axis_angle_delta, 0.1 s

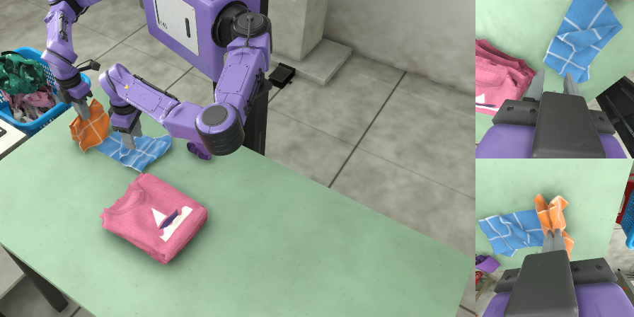R 418 -128 896, -2 7 -100, 26 -96 -7, 3. L 369 76 912, 0 0 -100, -82 -57 0, 40. Base. Camera 720 919 1835, -43 -48 -76, -74 67 0

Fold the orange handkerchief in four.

right position: 0.3 -0.9 -0.8; rotation: 0.96 0.29 0.00 3.0; gripper: 0.0
left position: 0.0 0.0 0.0
